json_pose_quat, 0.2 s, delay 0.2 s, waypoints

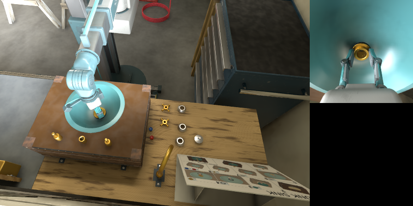R 92 -641 118, 0 0 -100, -66 75 0, 40. Camera 362 -970 823, -3 49 -87, 99 11 3
{"arm": {"position": [0.092, -0.641, 0.118], "rotation": [0.000, 0.353, -0.936, 0.002], "gripper": 0.040}}

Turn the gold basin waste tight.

{"arm": {"position": [0.093, -0.642, 0.118], "rotation": [0.001, -0.156, -0.988, 0.002], "gripper": 0.030}}
